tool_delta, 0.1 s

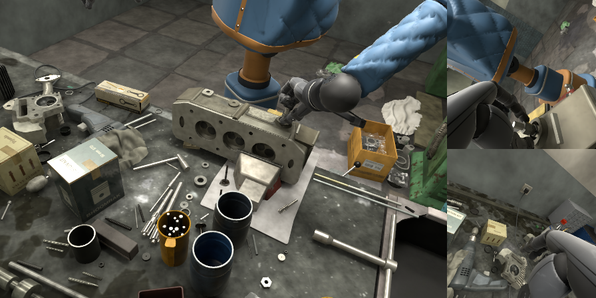R -236 280 800, 0 100 0, -87 0 -49, 96, tips 17 -13 122, 29 106 123, 6 107 125, -18 107 121. L 196 464 649, -38 90 23, -12 20 -97, 9, tips 17 -28 123, 25 -64 125, 6 -44 74, -13 -41 67. Camera 647, 6 68 73, 100 -9 0

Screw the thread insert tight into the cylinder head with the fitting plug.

R500500500 L501499499480489454501t500500500i500500500m500501500r500500500
